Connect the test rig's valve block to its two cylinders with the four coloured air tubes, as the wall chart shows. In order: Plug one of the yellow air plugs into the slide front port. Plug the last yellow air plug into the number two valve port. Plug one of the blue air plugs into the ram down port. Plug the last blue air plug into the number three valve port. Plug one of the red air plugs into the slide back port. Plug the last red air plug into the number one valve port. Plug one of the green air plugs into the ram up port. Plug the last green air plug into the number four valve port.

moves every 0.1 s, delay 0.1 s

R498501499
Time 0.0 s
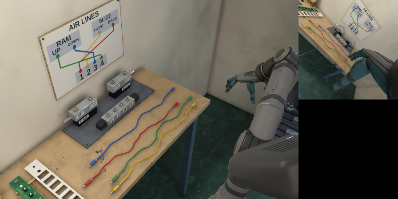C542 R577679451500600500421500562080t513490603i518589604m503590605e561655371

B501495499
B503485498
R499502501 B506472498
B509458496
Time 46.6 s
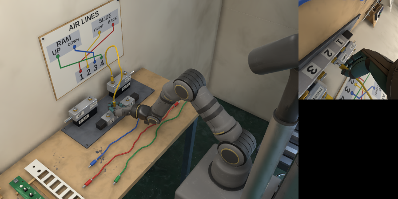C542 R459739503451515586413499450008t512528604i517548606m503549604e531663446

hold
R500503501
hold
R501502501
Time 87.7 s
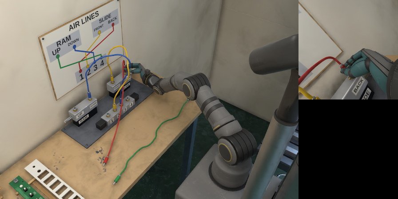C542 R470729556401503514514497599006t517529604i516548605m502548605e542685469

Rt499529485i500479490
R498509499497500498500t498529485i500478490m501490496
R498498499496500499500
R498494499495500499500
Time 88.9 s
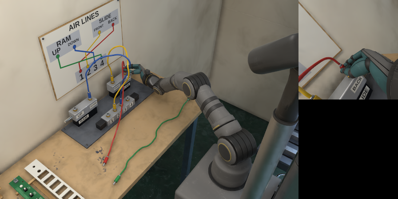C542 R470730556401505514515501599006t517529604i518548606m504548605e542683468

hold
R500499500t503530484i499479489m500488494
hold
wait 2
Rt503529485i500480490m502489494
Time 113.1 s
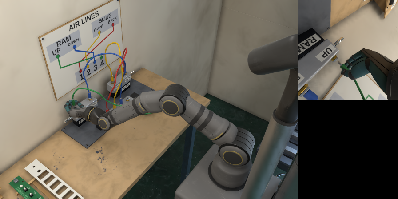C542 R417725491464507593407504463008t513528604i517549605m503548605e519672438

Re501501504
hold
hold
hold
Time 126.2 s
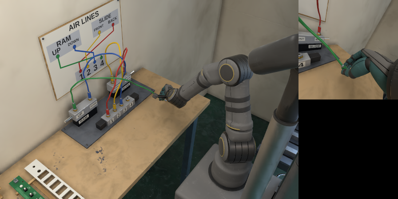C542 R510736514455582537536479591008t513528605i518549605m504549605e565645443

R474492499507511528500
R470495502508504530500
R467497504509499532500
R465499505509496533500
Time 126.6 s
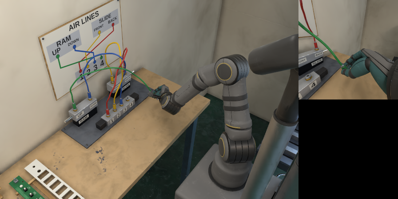C542 R500733514435559548550486586008t513528605i518549605m504549605e563649450

R463501505509494533500
R462502507509494532500
R461504509508495529500
R461507512507497524500e485546532
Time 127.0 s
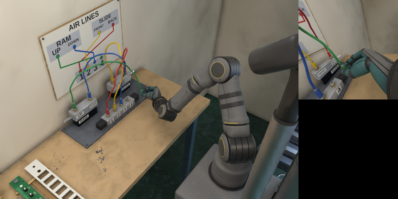C542 R487732516416526548548495588008t513528605i518549605m504549605e560662463

R463510513505499518500
R469512513503500511500
R477511511501500506500
R486508507
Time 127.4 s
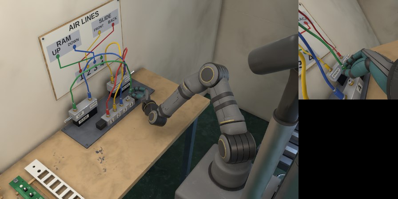C542 R475735521413510548548499588008t513528605i518549605m504549605e555674470

R493505504500500501500
hold
R500501501
hold
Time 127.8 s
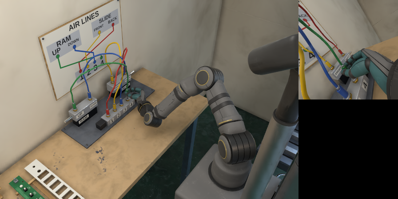C542 R474736522413509548548499588008t513528605i518549605m504549605e553676470

hold
R501500499500500497500
R501501498499500494500
R501502498
R500503499
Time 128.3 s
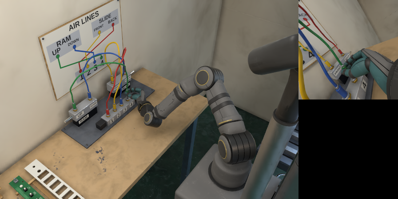C542 R474737521413512548548498588008t513528605i518549605m504549605e553675470

R500505500
R500506501
R500506501
R500506500
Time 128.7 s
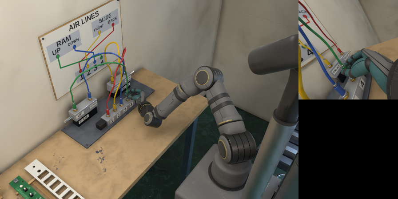C542 R474739521413514548548498588008t513528605i518549605m504549605e553676470

hold
Rt500519493
hold
hold
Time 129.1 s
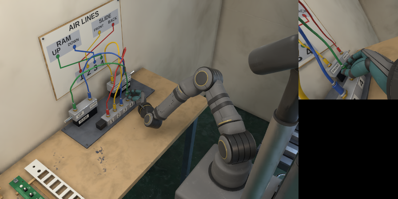C542 R474739521413514548548497588008t513528605i518549606m504549605e552677470

R500505500502500498500t502527488i499482492m500490496
R499508500503500497500t502530485i499480490m500489495
R499512500504499497500t502531485i499479490m500488495
R499513500504499497500i500478489
R500516500
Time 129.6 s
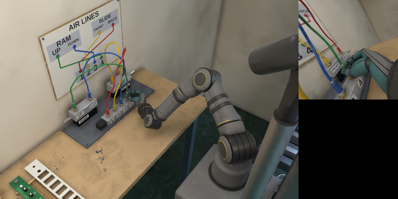C542 R474741521413513548547493588007t514529605i518549605m503549605e551679471

R499518500501500498500
R499515501i498479490
R499511500t501531484
R499504501497500499500
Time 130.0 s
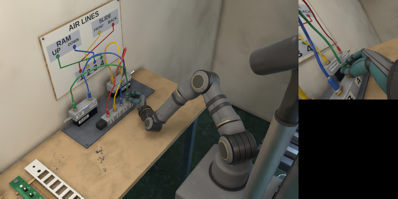C542 R474743521413513548547490588006t518529605i518549606m503548605e550681471

R499497501496500500500
R499496501
hold
hold
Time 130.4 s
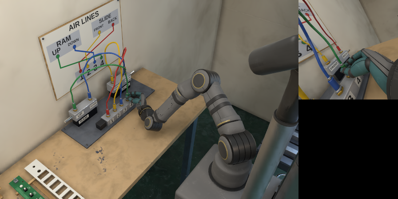C542 R474742521413514548547492588006t516529604i516549606m503548606e551679471

hold
Rt500517494i501489496m501494497
Rt501500500i501500500m500499500
Rt500499500i500501500m500501500
Rt500499500i499502500m500502500
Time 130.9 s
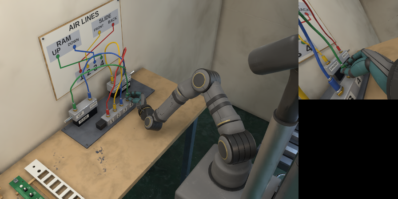C542 R474742521413515548547492588010t517527605i517551606m503549606e551679471

Rt500499500i499502500m500502500
Rt500498500i499502500m500502500
Rt499492499i500507499m500509499
Rt497491499i501507499
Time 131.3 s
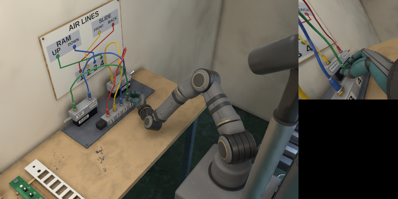C542 R474742521413514548547492588016t516525605i516554606m503553606e551679471

Rt497494500i502506500
hold
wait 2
R503499499
R507499496
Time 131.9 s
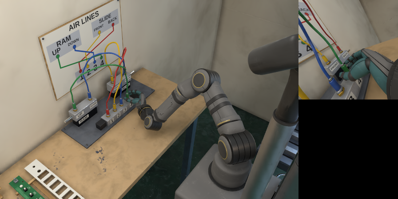C542 R474742521413514548547492588028t513519605i518560606m503560605e551679471

R514496492499500500500
R523493486498500498500
R531486481496500495500
R538479475493500492500
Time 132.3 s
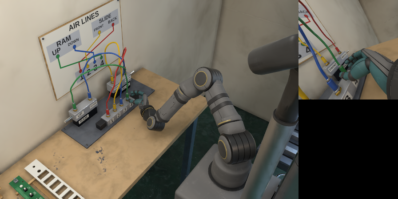C542 R479741518413516547547493588028t513519605i518560606m503560605e555673469

R539474473492500490500
R537473474491500488500
R530476478492500489500
R521482484493500491500e516465466
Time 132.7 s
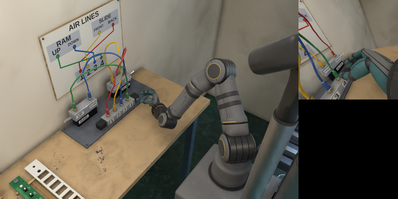C542 R492733509416530545546496589028t513519605i518560606m503560605e563656458

R513489490495500494500e511479477
Re506490488
hold
hold
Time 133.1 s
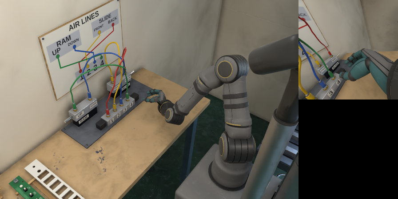C542 R496729506418538544546498589028t513519605i518560606m503560605e566650452

R500500500
hold
hold
hold
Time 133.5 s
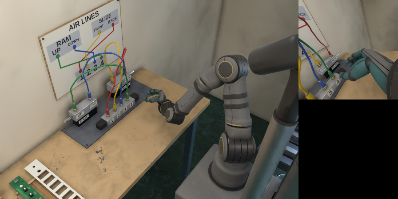C542 R496729506418538544546498589028t513519605i518560606m503560605e566650452

hold
hold
hold
hold
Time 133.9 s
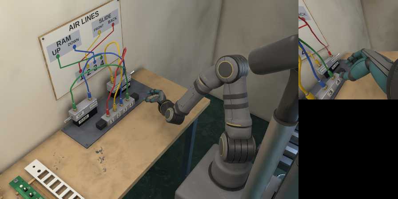C542 R496729506418538544546498589028t513519605i518560606m503560605e566650452

done
